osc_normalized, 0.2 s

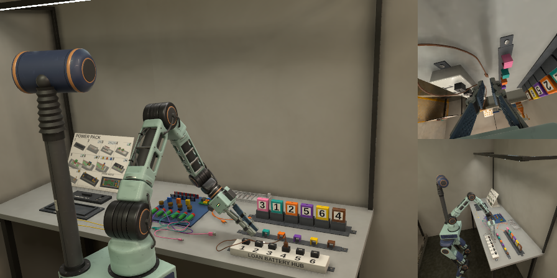R 540 -67 904, 19 -70 -68, 97 26 0, 18. Base. Camera -633 -887 1644, 73 63 -26, 64 -77 -6

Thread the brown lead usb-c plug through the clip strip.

[0.021, -0.089, -0.100, -0.092, -0.024, 0.009, 0.74, 0.000, 0.000, 0.000]
